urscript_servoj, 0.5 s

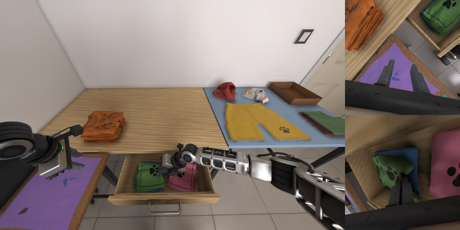R joints 44 23 -86 86 69 -40 55, 360 57 742, -1 61 -79, 1 -79 -61, 2. L joints 90 93 -108 136 65 -67 -10, 322 338 928, 27 0 -96, -82 -52 -23, 36. Torso joints 448. Base. Head 0 42. Camera 124 0 1328, 74 0 -67, 0 -100 0
servoj([0.7698, 0.3956, -1.5069, 1.5027, 1.2104, -0.7037, 0.9635]) # right
rq_move(250) # right
servoj([1.5756, 1.6214, -1.8897, 2.3747, 1.1345, -1.1714, -0.1814]) # left
rq_move(171) # left
set_torso([0.448])
set_base([0.000, 0.000, 0.0000])
set_head([-0.0013, 0.7324])

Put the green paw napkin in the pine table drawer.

servoj([0.7668, 0.4017, -1.5033, 1.5041, 1.2207, -0.6978, 0.9510]) # right
rq_move(217) # right
set_base([0.000, 0.000, 0.0002])
set_head([-0.0028, 0.7324])
